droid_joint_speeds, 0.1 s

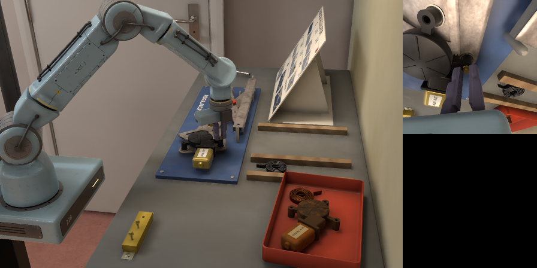R joints -27 41 4 92 -18 54 75, 542 283 54, 0 0 -100, 82 57 0, 11. Torso joints 571. Base. Camera 769 -1006 727, -19 87 -46, 98 20 -4

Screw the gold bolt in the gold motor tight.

[0.19, 0.02, 0.32, -0.02, -0.29, 0.03, -1.03, 0.67, 0.000, 0.000, 0.000, 0.00]
